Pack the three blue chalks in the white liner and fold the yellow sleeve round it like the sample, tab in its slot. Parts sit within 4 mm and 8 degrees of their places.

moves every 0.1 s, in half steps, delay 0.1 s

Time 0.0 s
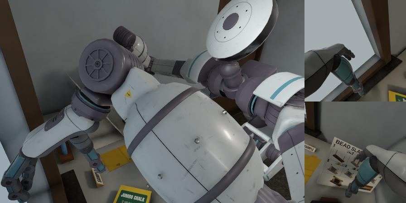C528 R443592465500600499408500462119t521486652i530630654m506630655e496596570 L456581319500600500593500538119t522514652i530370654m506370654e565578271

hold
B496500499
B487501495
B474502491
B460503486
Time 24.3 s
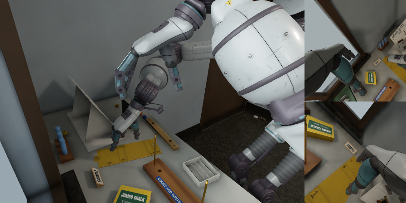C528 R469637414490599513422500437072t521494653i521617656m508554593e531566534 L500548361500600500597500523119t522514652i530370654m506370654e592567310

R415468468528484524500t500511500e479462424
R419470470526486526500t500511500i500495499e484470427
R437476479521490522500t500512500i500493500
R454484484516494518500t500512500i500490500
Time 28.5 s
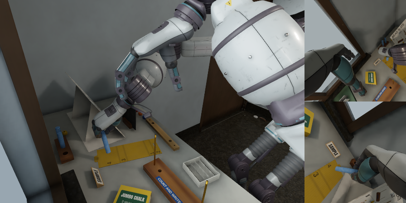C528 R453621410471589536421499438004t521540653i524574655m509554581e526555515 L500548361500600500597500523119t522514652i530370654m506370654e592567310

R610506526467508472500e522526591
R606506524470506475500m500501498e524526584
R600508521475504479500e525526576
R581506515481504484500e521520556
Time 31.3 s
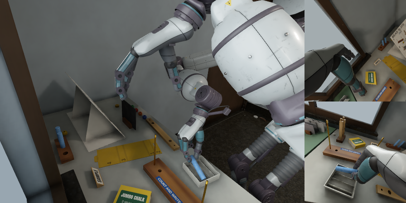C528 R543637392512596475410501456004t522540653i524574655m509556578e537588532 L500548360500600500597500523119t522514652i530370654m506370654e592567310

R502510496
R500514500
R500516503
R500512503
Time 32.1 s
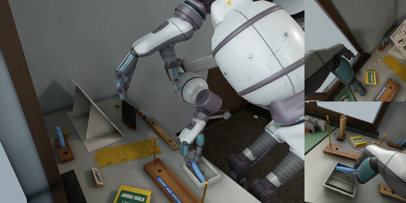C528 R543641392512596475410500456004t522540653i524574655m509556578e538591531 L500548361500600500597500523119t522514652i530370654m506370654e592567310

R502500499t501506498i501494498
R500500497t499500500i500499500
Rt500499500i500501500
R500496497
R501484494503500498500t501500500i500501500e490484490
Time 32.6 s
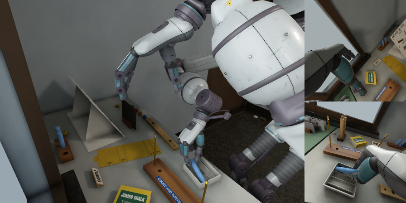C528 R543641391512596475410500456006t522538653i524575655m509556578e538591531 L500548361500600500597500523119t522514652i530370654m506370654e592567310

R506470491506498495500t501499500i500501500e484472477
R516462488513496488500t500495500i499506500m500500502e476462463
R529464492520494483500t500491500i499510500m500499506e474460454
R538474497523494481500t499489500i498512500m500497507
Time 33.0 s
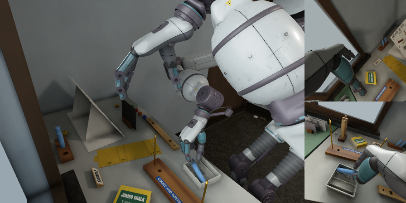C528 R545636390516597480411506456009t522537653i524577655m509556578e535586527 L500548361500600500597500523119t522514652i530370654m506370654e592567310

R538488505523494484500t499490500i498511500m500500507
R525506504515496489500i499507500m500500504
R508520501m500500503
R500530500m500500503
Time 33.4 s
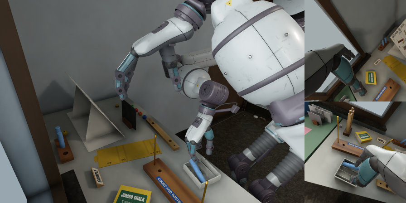C528 R552633391527596494414522454027t521526653i522590655m509554587e532582519 L500548360500600500597500523119t522514652i530370654m506370654e592567310

R498534501m500500506
R500536500m500500503e505514504
R500536500m500500503
R499528498
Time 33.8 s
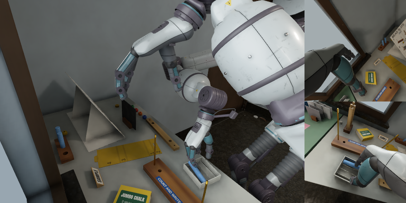C528 R552639391528596495414522454028t521524653i522590655m509554592e533585520 L500548361500600500597500523119t522514652i530370654m506370654e592567310

R500518500
hold
R501504502
R498482504i499502500
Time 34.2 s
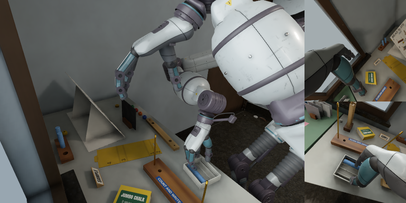C528 R552643391527596494414522454027t521524653i522589654m509554592e533587520 L500548361500600500597500523119t522514652i530370654m506370654e592567310

R490458510500504500500i499503500
R464452532499514506500i499501500e495468531
R434464556498522511500e501468556
R412476569498524514500i500499500e508472569
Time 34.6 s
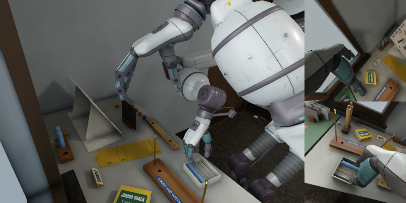C528 R549637393526596493412520458029t521524653i522592655m509554593e533583522 L500548360500600500597500523119t522514652i530370654m506370654e592567310

R406482564501520514500e509478563
R397484553502514513500e507474547
R396484541505510514500e503472535
R406486527507506512500e499472518
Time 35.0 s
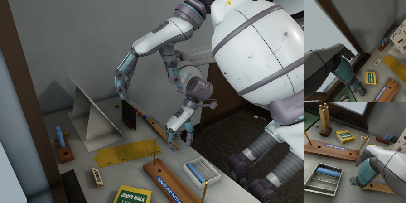C528 R529632406515598490405511471028t521524653i522591655m509554593e534578535 L500548361500600500597500523119t522514652i530370654m506370654e592567310

R420488516508500511500e495476504
R425490510510498510500e492478496
R423490507511496509500e489476485
R411490500518494511500e483470470
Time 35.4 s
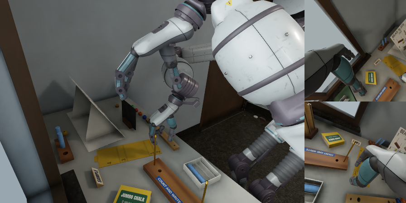C528 R511630410507600495404506472028t521524653i522591655m509554593e533573537 L500548360500600500597500523119t522514652i530370654m506370654e592567310

R395488495525490514500e479462454
R387488488531486515500e476458436
R384488483535486517500e477460428
R387490481537484520500e478460415
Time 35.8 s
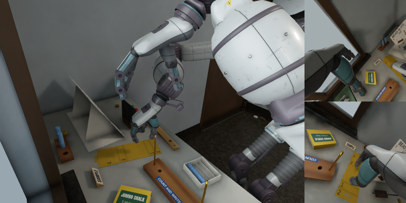C528 R490628410499599512406503467028t521524653i522591655m509554593e529566529 L500548361500600500597500523119t522514652i530370654m506370654e592567310

R387492478541482522500e481460410
R387492478543482525500e485462402
R389494480546482526500e491468403
R388494482546480529500e495474405
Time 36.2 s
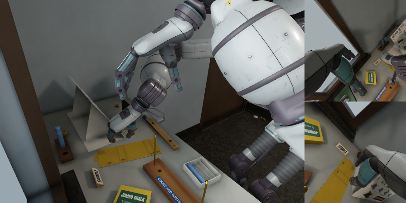C528 R466626407483591538410501456028t521524653i522591655m509554593e526557510 L500548361500600500597500523119t522514652i530370654m506370654e592567310

R388498485544478530500e500484411
R387498491542476531500e503490423
R389500497540474531500e504500435
R389502504534472530500e504506455
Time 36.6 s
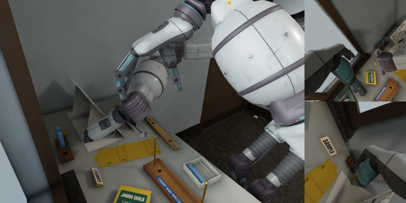C528 R442624405461570560417501444028t521524653i522591655m509554593e525553492 L500548360500600500597500523119t522514652i530370654m506370654e592567310

R389502511530468528500e504510475
R392506522522468523500e502514493
R401510527516468518500e500516507
R427522529508478511500e501520509
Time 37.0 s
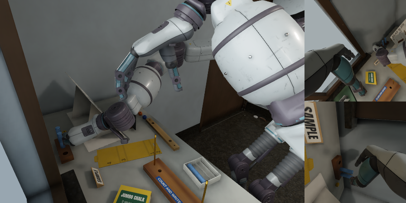C528 R418623407438547563429501429028t521524653i522591655m509554593e527555484 L500548360500600500597500523119t522514652i530370654m506370654e592567310

R454530529
R479522515
hold
R502502499500498500500
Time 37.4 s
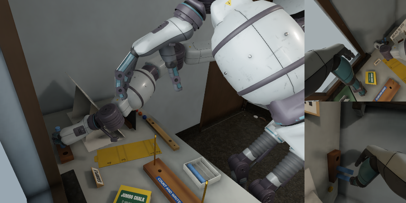C528 R406626413430541559436500423028t521524653i522591655m509554593e527559485 L500548361500600500597500523119t522514652i530370654m506370654e593567310

hold
R500502500
hold
hold
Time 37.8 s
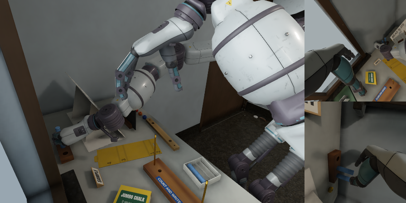C528 R406627413430541558437500423028t521524653i522591655m509554593e527559485 L500548361500600500597500523119t522514652i530370654m506370654e593567310

hold
R487510509t500501500i500498500
R474522519t501505500i501495500
R474526522t500508500i501492500
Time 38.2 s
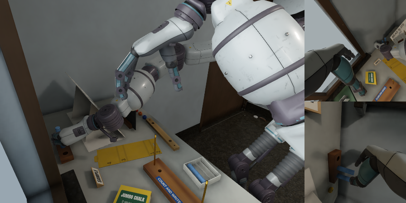C528 R405628414430541558436500423028t521525653i522591655m509554593e527560485 L500548360500600500597500523119t522514652i530370654m506370654e593567310

R482516513t500510500i501490500
R492506506t500510500i501489500
Rt500509500i501488500
R501500502t500509500i501495500
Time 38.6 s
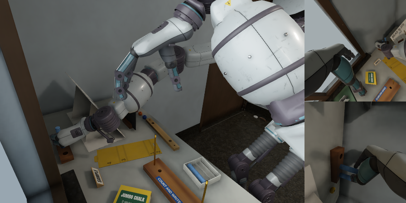C528 R401631416430541558437500423011t521536653i523579655m509554593e528563483 L500548361500600500597500523119t522514652i530370654m506370654e592567310

R501496502t500504500i501495500
R498478501t500500499i500496499
R503458498t500504498i501490497m500500497
R523446491495508496500t501510496i502486495m500499496e493460515
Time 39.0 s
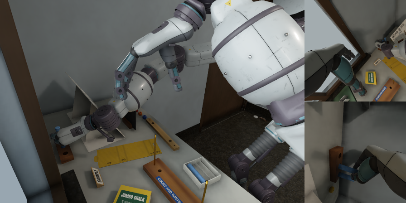C528 R401628416430541558437500423007t521538653i524575655m509554593e527562484 L500548360500600500597500523119t522514652i530370654m506370654e593567310

R549452482490516490500t501513497e494458509
R576472475483524483500t502514496i502488496m500500496e495466504
R595490470479530478500m500500496
R605500471475532476500m500500496
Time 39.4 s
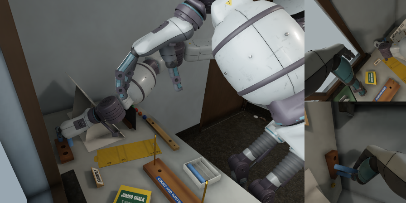C528 R413621413440552561428499431005t521538653i524573654m509554588e526554487 L500548361500600500597500523119t522514652i530370654m506370654e592567310

R608502475474532477500m500500496e499492516
R609502487471528477500e496492532
R612502495469524478500m500500496e495496548
R611500506467520479500e497502567
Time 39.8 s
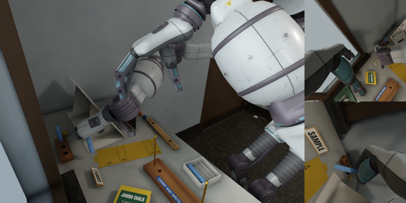C528 R436622408462571559416499446005t521538652i524573654m509554583e525553491 L500548360500600500597500523119t522514652i530370654m506370654e592567310

R612502515467516479500t503513497m500501497e499508580
R610502526469512481500e503512592
R608506530471508481500e507516594
R593506529475504483500m500501499e510516585
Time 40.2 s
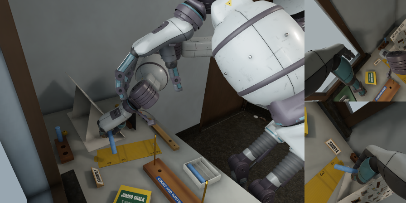C528 R460623411476587544411499454006t521538653i524573654m509555580e525554508 L500548360500600500597500523119t522514652i530370654m506370654e592567310

R576504523479500485500e511516573
R567502520482500489500e512512563
R571506520483500490500e512514558
R587506518482500489500e516516563
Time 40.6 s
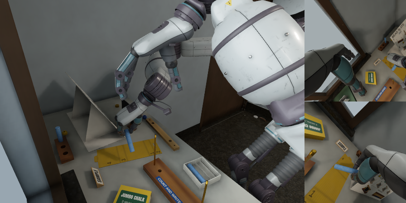C528 R476624416484594530411499454006t521538653i524573654m509555579e527557524 L500548361500600500597500523119t522514652i530370654m506370654e592567310

R605508515479498485500e519522563
R613508509478498487500e520526557
R615512498479500488500e515526538
R611510486482502489500e511526522
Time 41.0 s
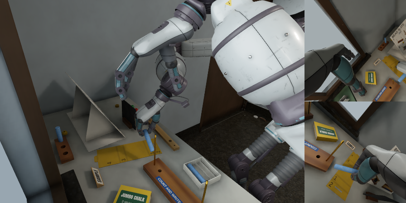C528 R497625418491598516411499454006t521538653i524573654m509555579e531561536 L500548361500600500597500523119t522514652i530370654m506370654e592567310

R611514476485502489500e506530505
R610514467486502491500e502534489
R607516459486502491500e498536474
R602514453487502492500e496536464
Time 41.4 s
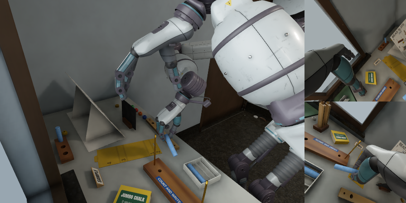C528 R520628412497600504411499455006t521538653i524573654m509555579e532567538 L500548360500600500597500523119t522514652i530370654m506370654e592567310

R598514448489502491500e496538454
R596516442489500491500e496540444
R589518442490500493500e496542441
R567526456492498496500e500540456
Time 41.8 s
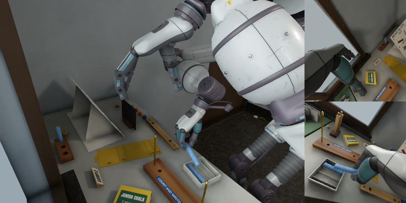C528 R540631401503600495410500456006t521538653i524573654m509555579e532575529 L500548361500600500597500523119t522514652i530370654m506370654e592567310

R538530475e504532475
R516524491497500500500e504518492
hold
R500502500499500498500t504514496
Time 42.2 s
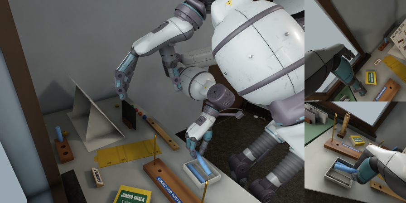C528 R548636396504600492410500455006t521538653i524573654m509555579e532581522 L500548361500600500597500523119t522514652i530370654m506370654e592567310

hold
hold
hold
hold
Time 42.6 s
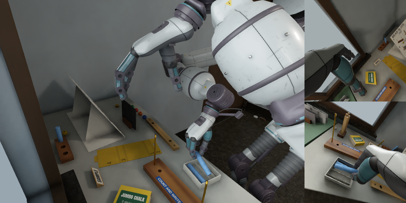C528 R548636396504600492411500455006t522538653i524573654m509555579e532581523 L500548360500600500597500523119t522514652i530370654m506370654e592567310

R499504496
R499508491
R502510486
R505508484
R507506485
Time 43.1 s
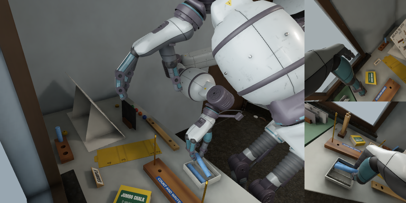C528 R548637394504600492411500455006t522538653i524573654m509555579e532582521 L500548361500600500597500523119t522514652i530370654m506370654e592567310

R504506492
R503510498
R501514502
R500516503
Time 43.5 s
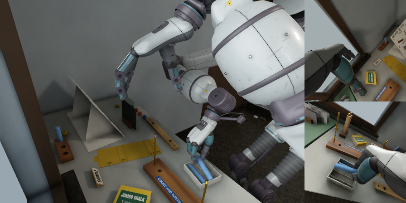C528 R549638392504600492411500455006t522538653i524573654m509555579e532584519 L500548360500600500597500523119t522514652i530370654m506370654e592567310

R497514502
hold
hold
R500500500
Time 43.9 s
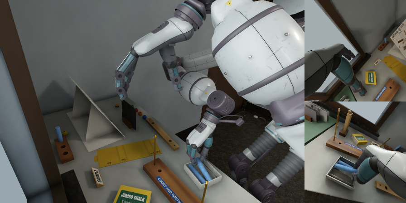C528 R549641393505600492411501455006t522538653i524573654m509555579e533585519 L500548361500600500597500523119t522514652i530370654m506370654e592567310

hold
Rt502511498i501492498
R502500499t500504499i500497499
Rt500499500i500500499
R500498497i500500499
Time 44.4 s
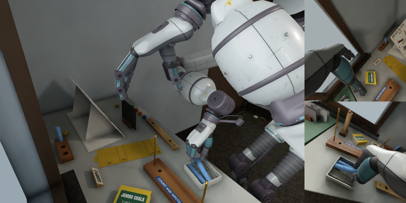C528 R549641393504600492411500455006t522538653i524574655m509555579e533585519 L500548361500600500597500523119t522514652i530370654m506370654e592567310

R500494497t500499500i500501500
R501480494500500497500t501499500e492484493
R504466492501500492500t501497500i500503500e490476490
R516458491501498482500t500494500i499508500m500500502e491476491
